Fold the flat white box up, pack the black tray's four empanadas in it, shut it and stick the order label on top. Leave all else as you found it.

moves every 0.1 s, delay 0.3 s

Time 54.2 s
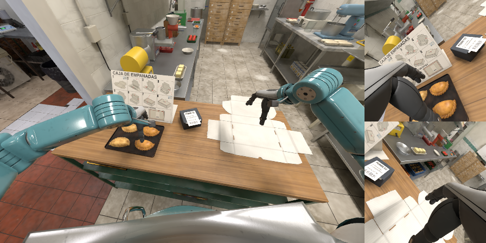C550 R578594342500600500490500600096t515488623i521606624m504606625e621575265 L460601326500600500510500400096t515512623i521394624m504394625e394568278

hold
B499497498
B497489494
B494477488
B491466482
B488456477
B486449472
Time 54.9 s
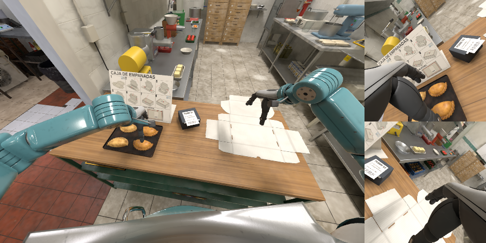C550 R579594342500600500491500600096t515488623i521606624m504606625e622575265 L460601326500600500510500400096t515512623i521394624m504394625e395568278

B484443469
B482440467
B482438467
B482439467
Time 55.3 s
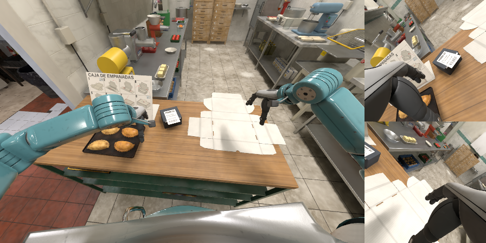C550 R578594342500600500491500600096t515488623i521606624m504606625e622575265 L460601326500600500510500400096t515512623i521394624m504394625e395568278

B483441468
B484446470
B487452474
B489460478
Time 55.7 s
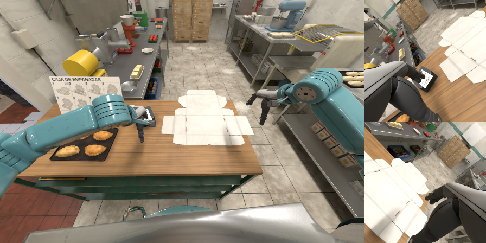C550 R578594342500600500491500600096t515488623i521606624m504606625e621575265 L460601326500600500510500400096t515512623i521394624m504394625e394568278

B492470484
B495481490
B498492496
hold
